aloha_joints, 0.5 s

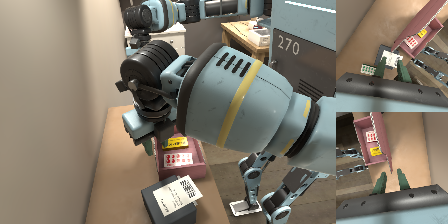R joints 91 37 -75 84 91 -86 -38, 537 -179 239, 2 26 -97, 99 -10 -1, 30. L joints 92 30 -74 77 87 -90 -23, 561 157 246, 3 -20 -98, -93 -36 5, 30. Torso joints 502. Base. Camera 584 481 579, -14 -79 -60, -97 22 -6
[1.612, 0.520, -1.287, 1.338, 1.511, -1.574, -0.409, 0.27, 1.596, 0.647, -1.311, 1.471, 1.584, -1.505, -0.669, 0.27, 0.502, 0.000, 0.000, 0.000]

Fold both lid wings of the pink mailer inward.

[1.617, 0.437, -1.263, 1.213, 1.546, -1.586, -0.803, 0.27, 1.596, 0.648, -1.311, 1.471, 1.584, -1.505, -0.669, 0.27, 0.502, 0.000, 0.000, 0.000]
